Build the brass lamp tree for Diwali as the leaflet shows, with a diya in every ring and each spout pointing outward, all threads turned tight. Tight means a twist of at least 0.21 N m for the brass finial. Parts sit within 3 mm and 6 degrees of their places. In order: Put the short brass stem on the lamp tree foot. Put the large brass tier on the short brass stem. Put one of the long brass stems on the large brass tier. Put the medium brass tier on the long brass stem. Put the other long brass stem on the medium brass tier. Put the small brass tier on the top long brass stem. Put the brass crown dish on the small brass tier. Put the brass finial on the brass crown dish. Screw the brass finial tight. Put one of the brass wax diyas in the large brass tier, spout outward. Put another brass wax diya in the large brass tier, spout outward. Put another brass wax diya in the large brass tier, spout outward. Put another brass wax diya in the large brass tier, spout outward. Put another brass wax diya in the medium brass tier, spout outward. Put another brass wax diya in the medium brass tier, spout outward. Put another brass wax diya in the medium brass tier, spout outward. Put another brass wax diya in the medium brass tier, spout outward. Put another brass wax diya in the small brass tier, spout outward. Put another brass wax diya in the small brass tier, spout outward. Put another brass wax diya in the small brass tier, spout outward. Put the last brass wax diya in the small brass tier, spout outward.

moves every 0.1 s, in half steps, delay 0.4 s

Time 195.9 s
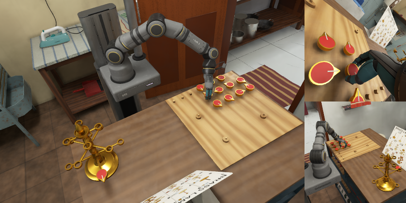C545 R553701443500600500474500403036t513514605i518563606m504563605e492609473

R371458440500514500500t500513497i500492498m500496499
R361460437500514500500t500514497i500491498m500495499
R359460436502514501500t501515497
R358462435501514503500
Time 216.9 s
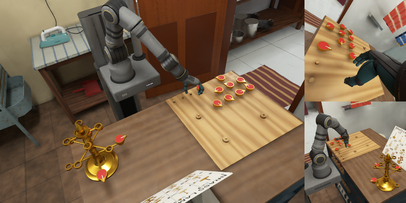C545 R531682433500600500599500489049t513509605i518570605m504570606e452582457

R525538542
hold
hold
R499500502500498500500
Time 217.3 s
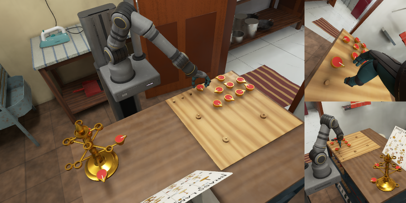C545 R542689451499600500599501514049t513509605i518570605m504570606e461587453

hold
hold
hold
R493514512
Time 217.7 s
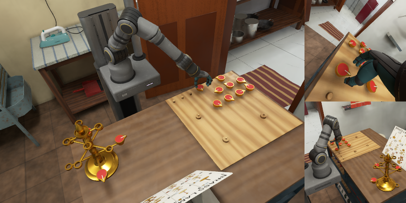C545 R546694456500600500598500521049t513509605i518570605m504570606e465591450

R489528524t500504500i500497500m500497500
R489540528t500506500i500495500m500494500
R492540523i500495500
R493530512t500504500i500495500m500494500
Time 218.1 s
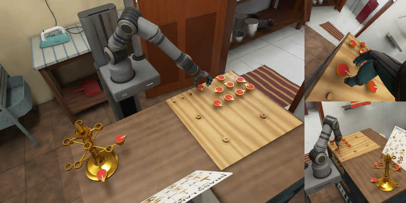C545 R546694456500600500598500521049t513509605i518570605m504570606e465591450

R496518507t500501500i500495500m500494500
Rt500502500i500499500m500499500
Rt500508499i500497499m500498499
Rt501514498i500495499m500497499
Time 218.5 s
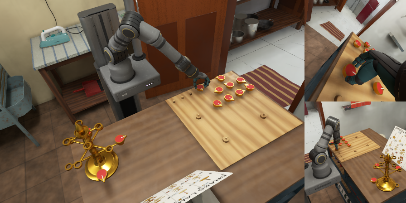C545 R544700460500600500598500521039t513513605i518565605m504565606e467594447

Rt501515497i500493498m500496498
Rt501515497i499491498m500494498
Rt500512498i499493499
Rt500509499i500494500m500495499
hold
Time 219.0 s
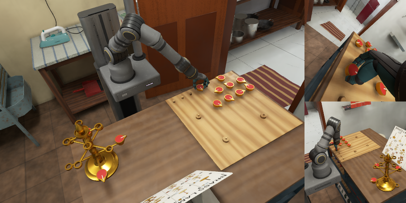C545 R544701461500600500598500521036t513515604i518563605m504564606e467596445

hold
R499496497t500510498
R499494497
R498486499
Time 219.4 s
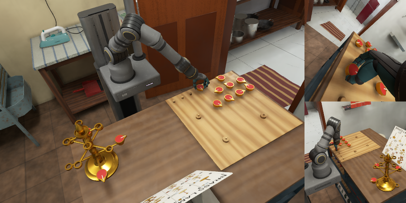C545 R544701461500600500598500521036t513515604i518563605m503564605e467596445

R496476495
R485464482500504500500
R471454458500508500500
R451448428500514500500
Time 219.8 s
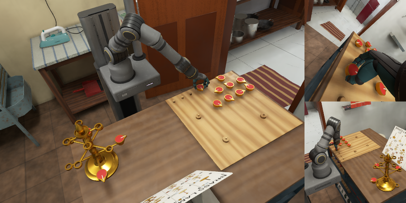C545 R544701460500600500598500521036t513515604i518563606m503563605e467596445

R435446408500520500500
R424446390500522500500
R419446384500524500500t501513498i499493498m500494499e424460524
R416446381500524500500t501514498i499492498
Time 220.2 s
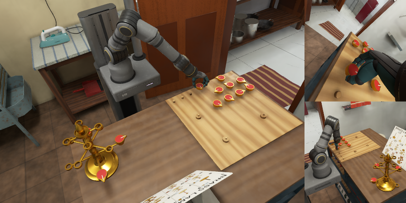C545 R542696457500600500598500519036t513515604i518563606m503563605e464592447

R416446381502524501500
R417446379500524500500t501515498
R416448381502524501500
R416446381500526500500
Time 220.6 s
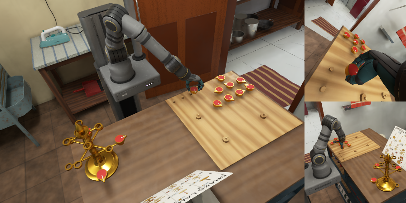C545 R531687441500600500600500508036t513515604i518562605m503563605e452586448

R416446381499526502500t500512498i500493499
R419446380499526502500t500511498i500494499m501495499
R418448382499524502500t500510498
R417448379500524500500
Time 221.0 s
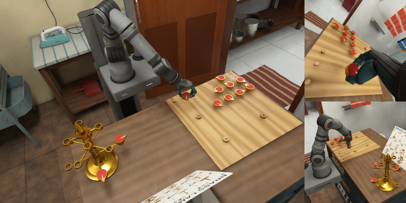C545 R520680425500600500600500497036t513515605i518562605m503563606e444581454

R417446379500524500500
R417446379500524500500
R416446381500524500500
R416448381500526500500t501512498
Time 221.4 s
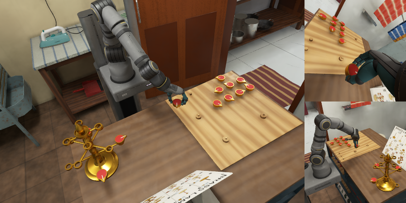C545 R506671405500600500598500481036t513514605i518562605m504563606e440580457

R416446381499526502500t501514498i499493499
R416448381499526502500t501515497i499492498m500494498
R415446382499524502500
R410448387500524500500
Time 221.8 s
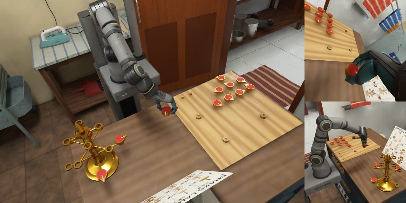C545 R493663386500600500595500469036t513514604i518562605m504563606e437580455

R406448391500526500500i500492499
R397448398500526500500
R391450405499526502500
R381452414499526502500
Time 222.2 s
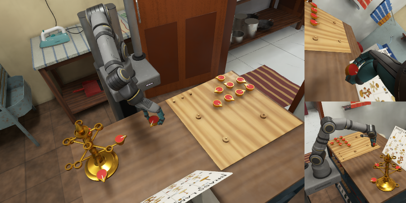C545 R480655368500600500590500457036t513515604i517562605m503563605e435583449

R375454424497528501500
R368456436498528499500
R363458450498526499500
R357462464500526500500t500512498i499493499
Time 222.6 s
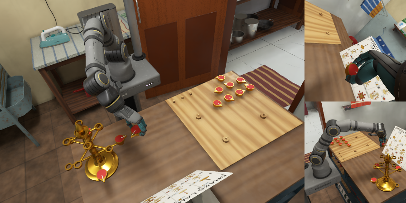C545 R464647353500600501583501445036t513515604i518563605m503563605e432587442

R353466476500524500500t500510498i499494499m500495499
R350470488499524502500
R349474499499524502500i500494499
R349480506499524502500
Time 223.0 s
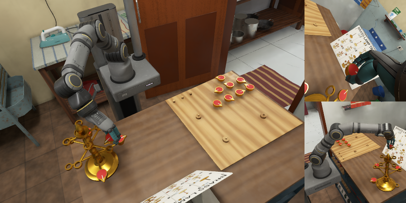C545 R447641343500600500576500435036t513515604i518563605m503563605e428592436

R349490511500524500500
R351506512500524500500
R355526512500526500500
R373558508500526500500
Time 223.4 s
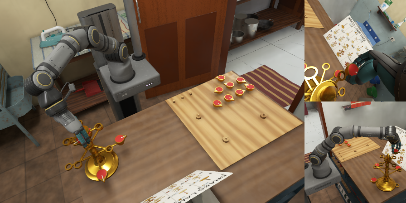C545 R421635341500600500565500424036t513515604i517563605m503563605e421595434

R399590507500524500500
R439620502502520501500
R474636501499516502500
R500644500499514502500t501513498i500493499
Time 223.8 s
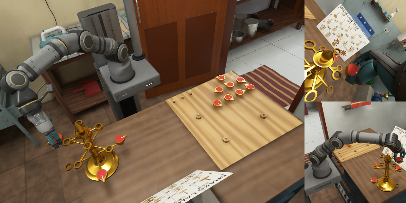C545 R401636342500600500556500417036t513515604i518563605m503563605e413599434

R512642500499512502500t501514498i500492499m501494499
R513626498t501515498
R510604499502506501500
R507568499m500493498
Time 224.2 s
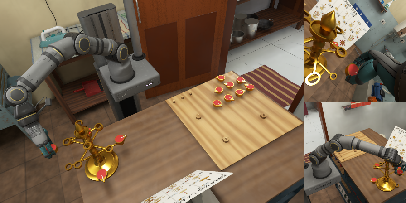C545 R388654343500600500546500411036t513515604i518563605m503563605e409601434

Ri499491498
Rt500510499i499494499m500495499
Rt500510498
hold
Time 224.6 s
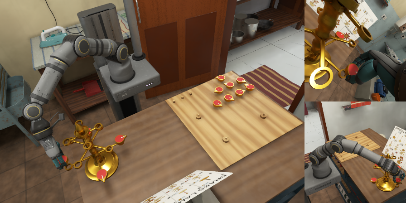C545 R390674343500600500542500409036t513515605i518563606m504564606e408603433

R500500500
hold
R500508500500502500500
R503514499500504500500
